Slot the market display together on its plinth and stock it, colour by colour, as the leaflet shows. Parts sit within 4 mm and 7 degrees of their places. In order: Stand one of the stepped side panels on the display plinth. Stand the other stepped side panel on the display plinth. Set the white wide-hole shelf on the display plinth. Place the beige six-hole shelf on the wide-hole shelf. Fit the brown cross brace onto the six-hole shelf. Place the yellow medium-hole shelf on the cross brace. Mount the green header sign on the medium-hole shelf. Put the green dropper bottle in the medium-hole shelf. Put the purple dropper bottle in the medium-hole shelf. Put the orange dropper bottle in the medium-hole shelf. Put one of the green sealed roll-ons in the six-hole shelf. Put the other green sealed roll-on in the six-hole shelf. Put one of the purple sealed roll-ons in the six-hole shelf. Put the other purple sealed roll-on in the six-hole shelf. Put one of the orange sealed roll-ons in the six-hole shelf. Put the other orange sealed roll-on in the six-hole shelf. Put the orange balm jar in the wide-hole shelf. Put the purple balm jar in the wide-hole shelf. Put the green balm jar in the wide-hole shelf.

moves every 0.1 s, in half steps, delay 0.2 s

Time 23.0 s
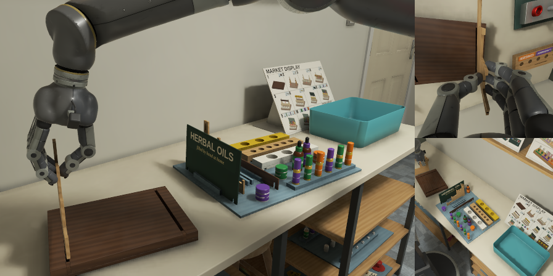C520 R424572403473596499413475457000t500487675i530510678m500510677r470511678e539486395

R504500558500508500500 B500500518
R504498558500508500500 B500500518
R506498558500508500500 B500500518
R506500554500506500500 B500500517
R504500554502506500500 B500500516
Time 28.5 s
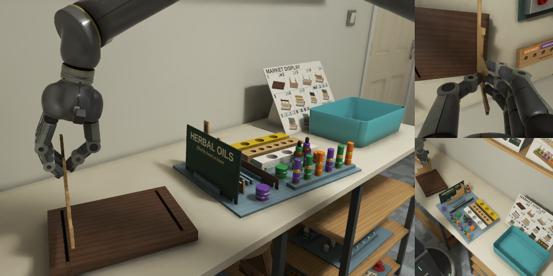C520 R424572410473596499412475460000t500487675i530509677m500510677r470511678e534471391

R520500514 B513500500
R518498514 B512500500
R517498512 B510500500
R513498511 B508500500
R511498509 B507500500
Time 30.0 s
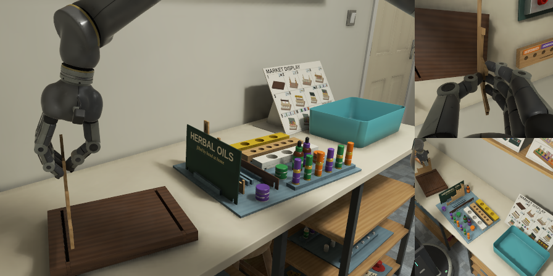C520 R425572410473596500412475460000t500487675i530509677m500510677r470511678e530464388

R499498488500498500500 B500500494
R498500484500498500500 B500500493
R496500480500498500500 B500500491
R496498480500498500500 B500500490
R496498480500496500500 B500500490
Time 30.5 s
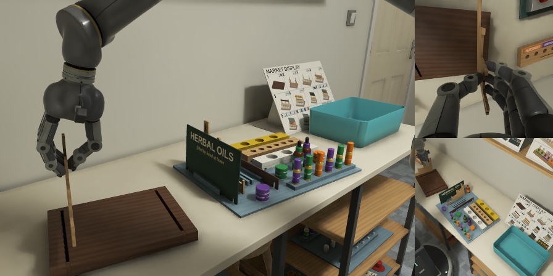C520 R425572412473596500411475461000t500487675i530509677m500510677r470511678e530464389

R495500476500496500500 B500500490
R495500472500496500500 B500500489
R495500470500496500500 B500500487
R495498470500496500500 B500500486
R495498468500494500500 B500500486
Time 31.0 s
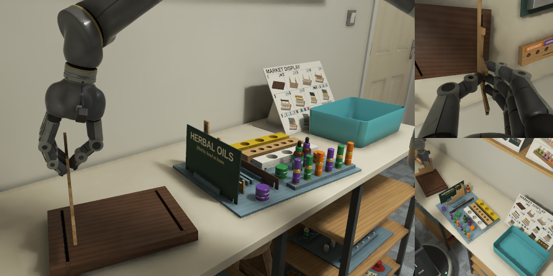C520 R425572413473596500411475462000t500487675i530509677m500510677r470511678e530464390

R492500463498494500500 B500500485
R492500461498494500500 B500500484
R492500461500494500500 B500500484
R491498459500494500500 B500500483
R491498457500494500500 B500500482
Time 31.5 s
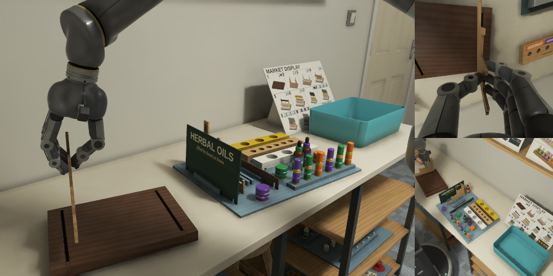C520 R426572415473596500411475462000t500487675i530509677m500510677r470511678e531463392

R491500457500494500500 B500500482
R491500455500494500500 B500500481
R491498451500492500500 B500500480
R490498449500492500500 B500500480
R490500447500492500500 B500500480
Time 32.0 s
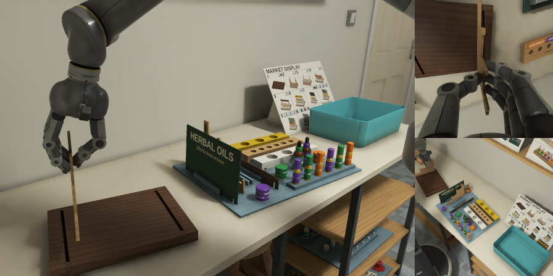C520 R426572417473596501410475463000t500487675i530509677m500510677r470511678e531463393

R488500445500492500500 B500500479
R488500445500492500500 B500500478
R488500445500492500500 B500500478
R488498443498492500500 B500500478
R487498439498492500500 B500500477
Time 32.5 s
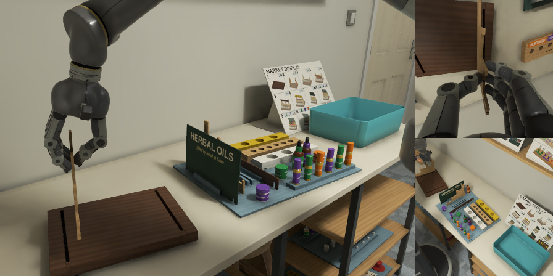C520 R426572418473596501410475463000t500487675i530509677m500510677r470511678e531462395

R488498441500492500500 B500500476
R488500441500492500500 B500500476
R487500439500490500500 B500500476
R485500437500490500500 B500500476
R485498437500490500500 B500500476
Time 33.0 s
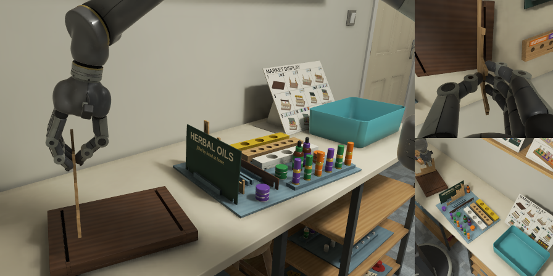C520 R427572419473596501410475464000t500487675i530509677m500510677r470511678e531461396

R485498435500490500500 B500500476
R487498435500490500500 B500500476
R487500435500492500500 B500500475
R485500435498492500500 B500500475
R485500435498490500500 B500500475
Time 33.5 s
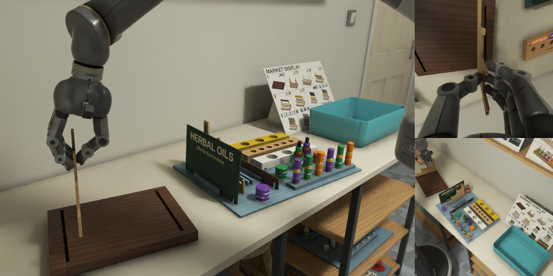C520 R427572420473596501410475464000t500487675i530509677m500510677r470511678e531461398

R485500433500490500500 B500500475
R485498433500490500500 B500500475
R485498433500490500500 B500500476
R487500435500490500500 B500500476
R487500435500490500500 B500500476
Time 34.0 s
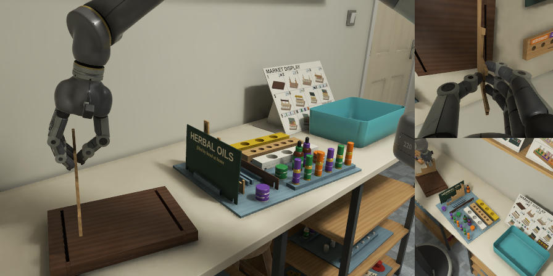C520 R427572420473596501410475465000t500487675i530509677m500510677r470511678e531460400

R485500435500490500500 B500500475
R485500435500492500500 B500500476
R485500435498492500500 B500500476
R487498435498490500500 B500500476
R487498437500490500500 B500500477
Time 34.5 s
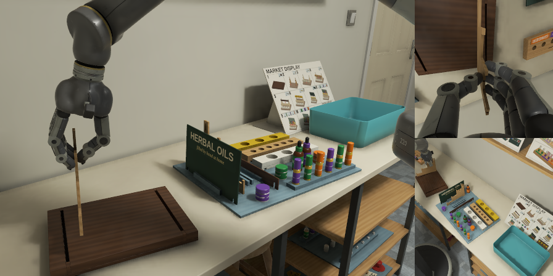C520 R427572421473596502410475465000t500487675i530509677m500510677r470511678e531460401

R485500435500490500500 B500500477
R485500437500490500500 B500500478
R485498439500492500500 B500500478
R486498441500492500500 B500500478
R486500441500492500500 B500500479
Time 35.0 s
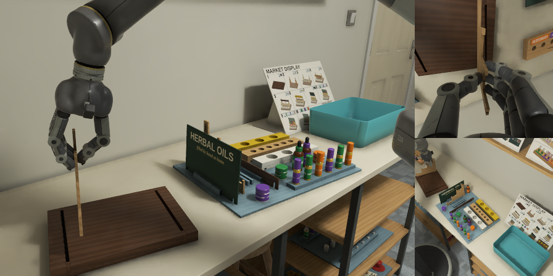C520 R427572420473596501410475465000t500487675i530509677m500510677r470511678e531460402

R488500443500492500500 B500500480
R488500443500490500500 B500500480
R488498445500492500500 B500500480
R488498449498492500500 B500500481
R488498449498492500500 B500500482
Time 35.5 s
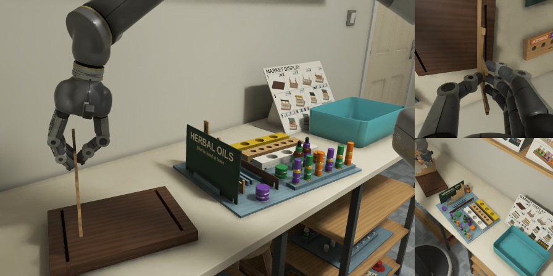C520 R427572420473596501410475464000t500487675i530509677m500510677r470511678e531459403

R488500449500492500500 B500500482
R488500449500492500500 B500500483
R489500453500494500500 B500500484
R489500455500494500500 B500500484
R489498457500494500500 B500500485
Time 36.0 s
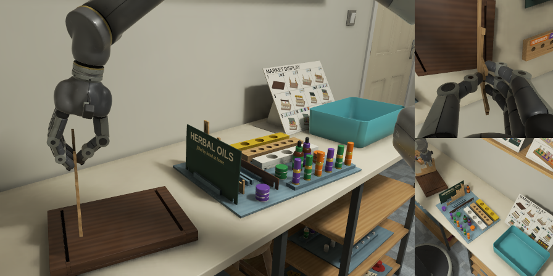C520 R427572419473596501410475464000t500487675i530509677m500510677r470511678e532459404

R491498459500494500500 B500500486
R491498459500494500500 B500500487
R492500463500494500500 B500500488
R492500465498494500500 B500500488
R492500467498494500500 B500500489
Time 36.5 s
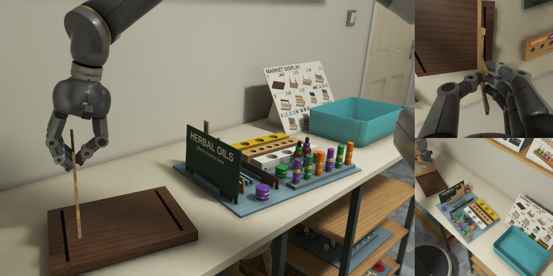C520 R426572419473596501410475464000t500487675i530509677m500510677r470511678e532459404

R493498471500496500500 B500500490
R495500470500496500500 B500500491
R495500472500496500500 B500500492
R495500476500496500500 B500500493
R494498479 B500500493
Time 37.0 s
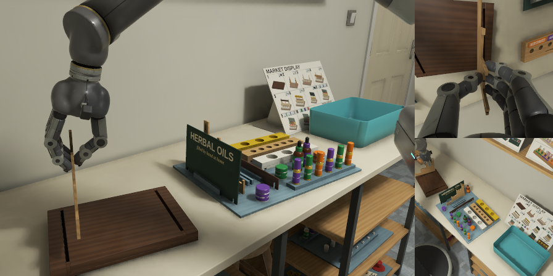C520 R426572418473596501410475463000t500487675i530509677m500510677r470511678e532460404

R496498480500498500500 B500500494
R496500482 B500500496
R496500484500498500500 B500500497
R496500486 B500500497
R499498490500498500500
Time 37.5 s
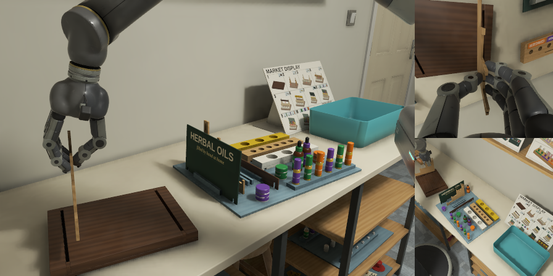C520 R426572416473596501410475463000t500487675i530509677m500510677r470511678e531460404

R499498494
R499498494500498500500
R499500494
R500500496
hold
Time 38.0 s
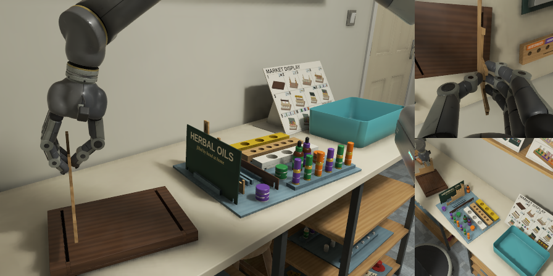C520 R425572415473596501411475462000t500487675i530509677m500510677r470511678e531460403

hold
R496492500
R486486504
R471498507500498498500i500485493r500488496
R459518511
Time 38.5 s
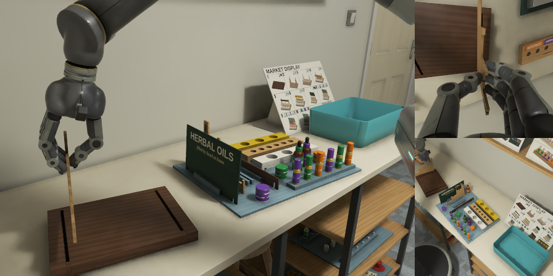C520 R425571414473596501411475462000t500487675i530509677m500510677r470511678e531460403

R463534510
R479536506
R492526503
R498514502500500500500
hold
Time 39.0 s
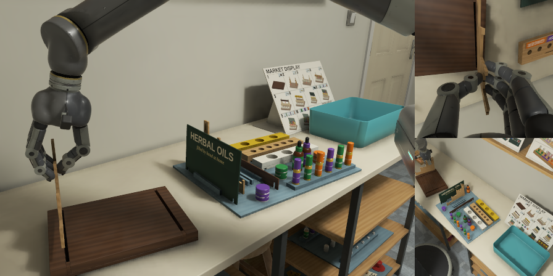C520 R417577416475597500411477461000t500487675i530509677m500510677r470511678e525471403

hold
R500498500
hold
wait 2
R500500498502498498500
R498502496503496494500
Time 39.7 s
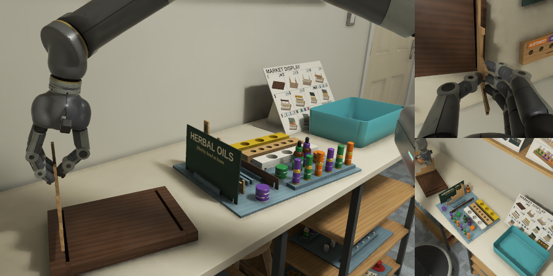C520 R416579416475597500411477461000t500487675i530509677m500510677r470511678e524472404

R497502494503498494500
R498502496502498496500
Rr500487494
hold
hold
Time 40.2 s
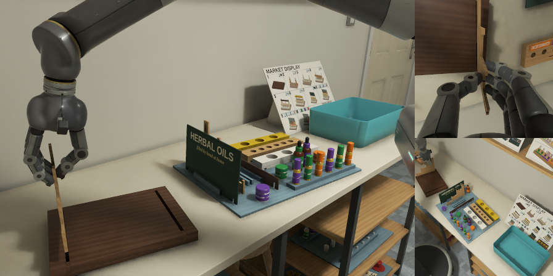C520 R416579416478598502411481458000t500487675i530509677m500510677r470511678e522475402

hold
R500500500502500500500
R500502500
R500506498
R500510500
R500510500
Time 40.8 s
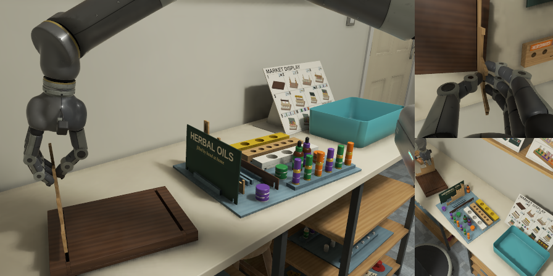C520 R416579416478598503411481458000t500487675i530509677m500510677r470511678e522475401

R500508500
R502508500
R502508502
R498508504
R497506506
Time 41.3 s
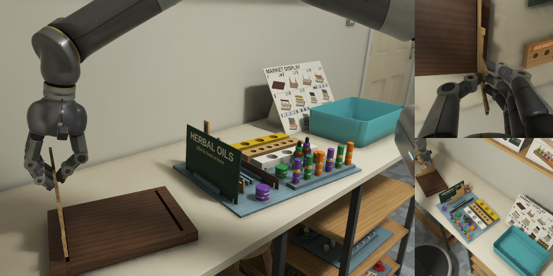C520 R416582415478598503411482458000t500487675i530509677m500510677r470511678e521477401

R500504502502500502500
R504504496504500502500
R503504494506500501500
R501508494506500503500
R503510492
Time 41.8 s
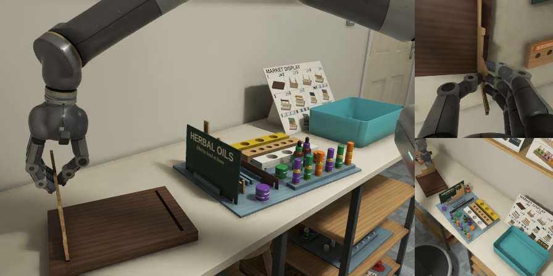C520 R416584416478597504411481458000t500487675i530509677m500510677r470511678e521477401

R503508494502500502500
R502508496
hold
hold
hold
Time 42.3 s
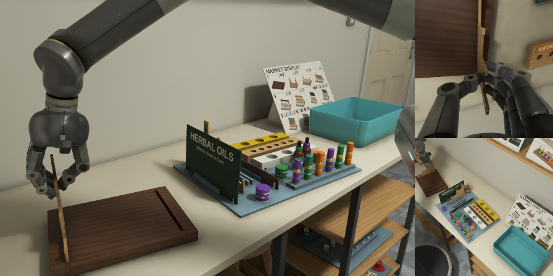C520 R416586414476597508411481457000t500487675i530509677m500510677r470511678e521476399

Rt500518492i500491496m500491496r500492497
R500498500t500504498i500498499m500498499r500498499
Rt500499500i500501500m500501500r500501500
R502494500t500498500i500502500m500502500r500502500
R502482500t500497500i500503500m500503500r500503500
R500468500t500495500i500506500m500506500r500505500
R500452502t500494499i500506500r500505500
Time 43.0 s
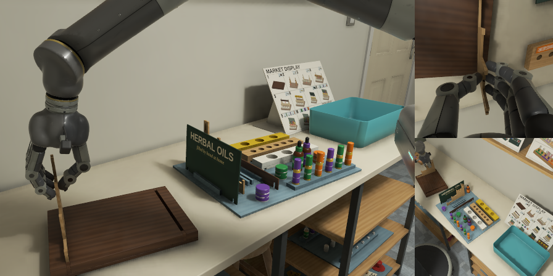C520 R417586414476597507412481457005t500484676i530511678m500512678r470513678e521475399

R504442504t500496500
R520434514496498500500m500502500
R535434528494496501500
R556450548494494501500i500501500m500501500
R573474562494494499500
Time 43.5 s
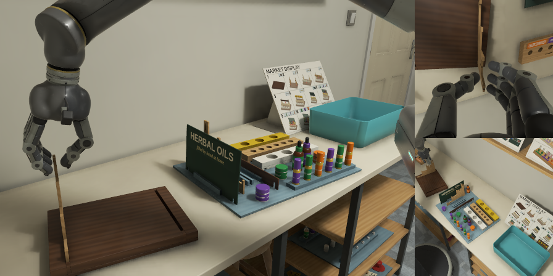C520 R419571416475597506412480457015t500479676i530518678m500518678r470518678e526467400

R582486566494496499500
R584490569494496501500
R584492567494496501500
R584492569494496499500
R582490570494496499500
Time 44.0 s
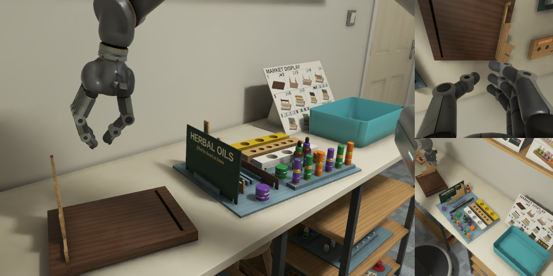C520 R437564431474597500414477454016t500479676i530518678m500518678r470518678e541452412

R582490570494496501500
R584492569494496501500
R584492569494496499500
R582490568494496499500
R582490568494496501500
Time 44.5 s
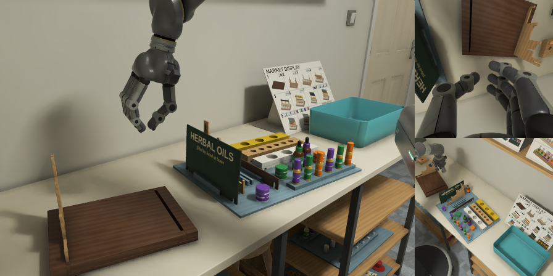C520 R463562453473596494417474452016t500479676i530518678m500518678r470518678e558444424

R584492567494496501500
R584492569494496501500
R582492570494496501500
R582492568494496501500
R579496564494496501500
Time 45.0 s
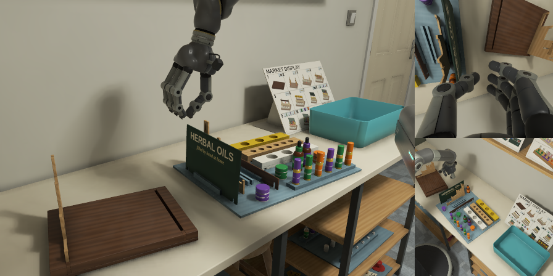C520 R486559472473595488419470450016t500479676i530518678m500518678r470518678e574441433

R573506560494496501500
R553522545496496500500
R531534527496496500500
R513530511
R502518504
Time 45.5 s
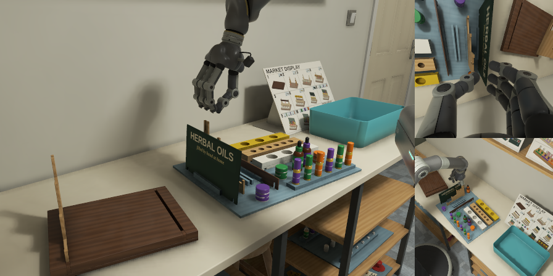C520 R504561487472594482421467448016t500479676i530518678m500518678r470518678e585443441

hold
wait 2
R502500500
hold
hold
R498512500
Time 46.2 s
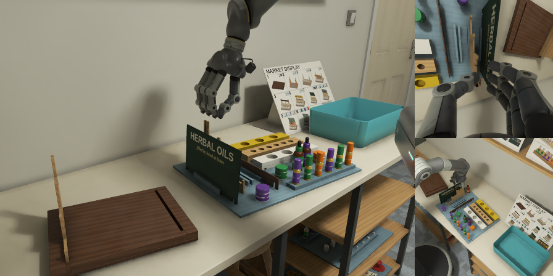C520 R505565488472594482422467448016t500479676i530518678m500518678r470518678e586446444

R498528500
R498546500
R500558500
R502564500
R502562500
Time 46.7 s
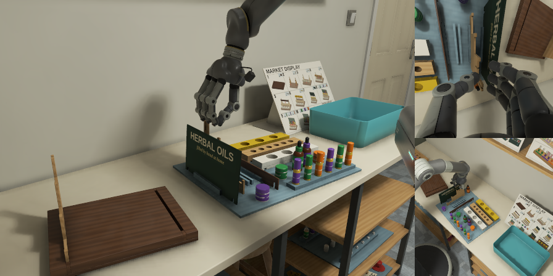C520 R505572488472594481422467448016t500479676i530518678m500518678r470518678e584449446

R500550500
R498536500
R500522500
R500512498
hold
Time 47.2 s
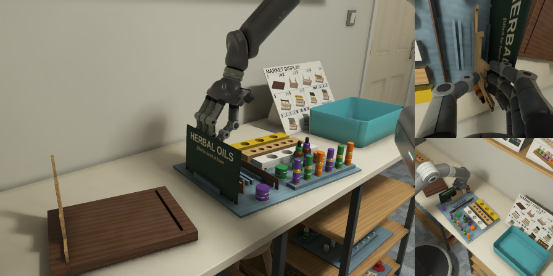C520 R505586488472594481422467448016t500479676i530518678m500518678r470518678e582457452

R500502500
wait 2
Rt500504500i500497500m500496500r500496500
Rt500505500i500496500m500495500r500495500
Rt500505500r500495500
Rt500505500i500496500m500495500r500495500
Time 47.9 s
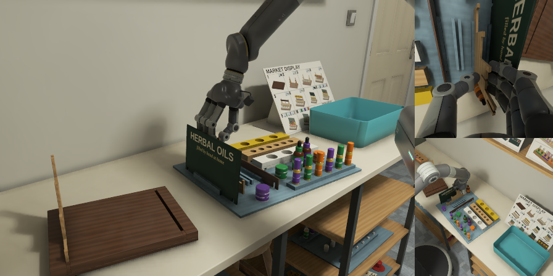C520 R505587488472594482422467448014t500480676i530517678m500517678r470517678e582457453

Rt500505500i500496500m500495500r500495500
Rt500505500i500496500m500495500r500495500
Rt500500499i500496501m500499500r500499500
Rt500505498i500498500m500497499r500496499
Rt500516492i500493497m500492496r500491496
Rt500526487i500489494m500487494r500486494
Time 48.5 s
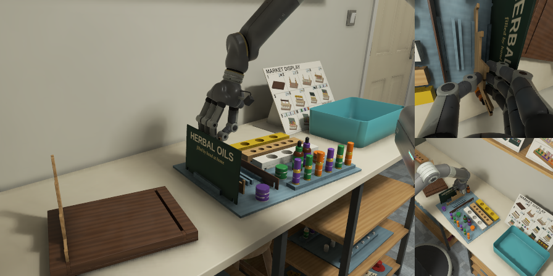C520 R505587488472594482422467448003t500485677i530512678m500512679r470511679e582457453

R500498500t500528485i500487493m500485493r500485493
R500484500
R500470498r500485493
R500458498
R500446498500502498500
R498428498
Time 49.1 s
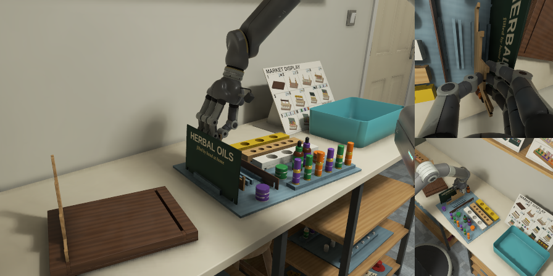C520 R505585488472594482422467448000t500487675i530511677m500510678r470510678e582455451

R495412494500504498500
R493404491498504496500
R486402483498504496500
R479404476500504496500
R472410467500504496500
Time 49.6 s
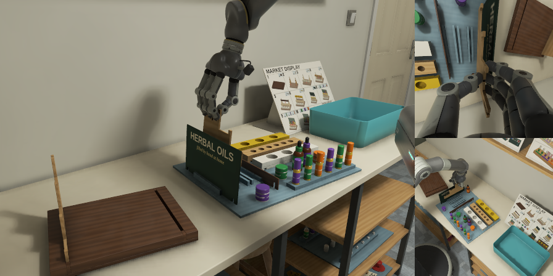C520 R504563486473595483420468450000t500487675i530511677m500510677r470510678e584445442

R461426452498504496500
R449446439497506494500
R442474430
R437498424500504496500
R438520426
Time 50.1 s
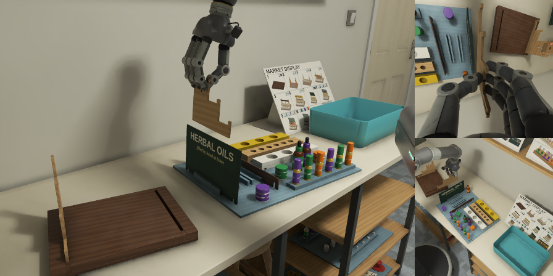C520 R497542477476596483417471453000t500487675i530511677m500510677r470510678e582435430

R440536428500504498500
R444548432500504498500
R449556435500504498500
R456570446500504498500
R465580458500504498500
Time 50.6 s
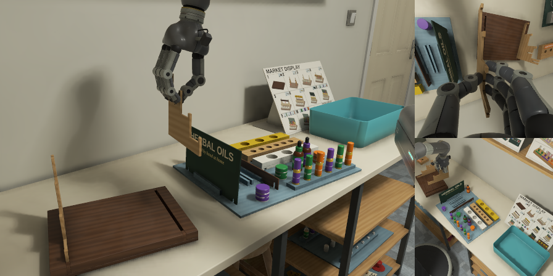C520 R478548455479596484414474457000t500487675i530511677m500510677r470510678e571437425

R474586469500504498500
R481586478500504498500
R491574489
R498556496500502500500
R502534500
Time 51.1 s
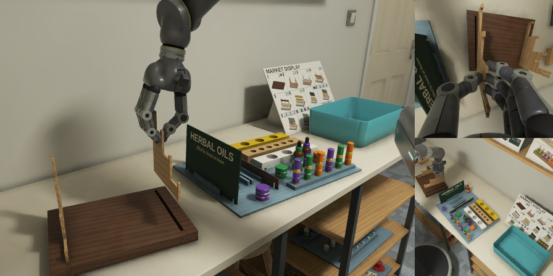C520 R469570444481597484411477461000t500487675i530511677m500510677r470510678e558446427

R500516500
R500506500
hold
hold
hold
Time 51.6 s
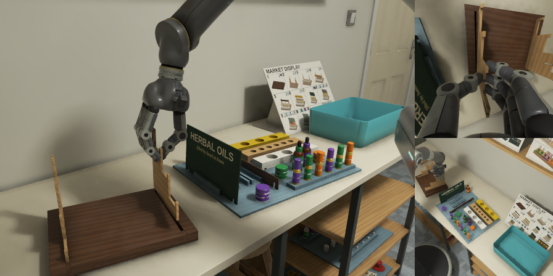C520 R469579443481597484411477461000t500487675i530511677m500510677r470510678e555450429

R500500500
R500502500502498498500
R498504500504496496500
R498504500503496494500
R500504500
R500506500
